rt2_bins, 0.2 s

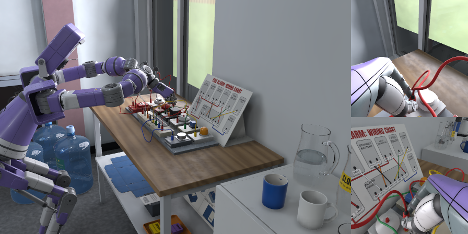R 721 -235 952, 47 17 -87, 34 -94 0, 0, tips 15 37 124, 16 59 125, 7 45 64, -10 43 56. L 715 85 954, 46 -18 -87, -34 -94 1, 0, tips 15 -36 124, 16 -58 125, 7 -45 64, -10 -43 56. Base. Camera -52 -1826 1552, 42 84 -36, 90 -44 1

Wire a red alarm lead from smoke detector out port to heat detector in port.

0 128 128 103 128 128 128 255 128 128 128 128 128 128 128 128 128 128 128 128 132 127 103 128 128 128 255 128 128 128 128 128 128 128 128 128 128 128 128 128 128 128
